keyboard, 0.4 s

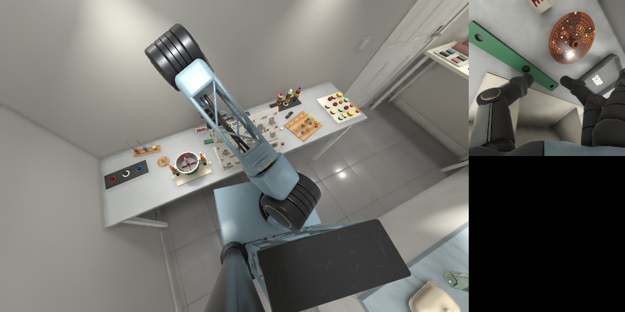R -99 914 667, 24 96 13, 50 -24 83, 50, tips 0 -37 176, 30 125 157, 0 36 178, -30 125 156. Base. Camera 983, 0 89 45, 100 0 0

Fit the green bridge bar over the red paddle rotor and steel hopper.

> a1 f29 s1
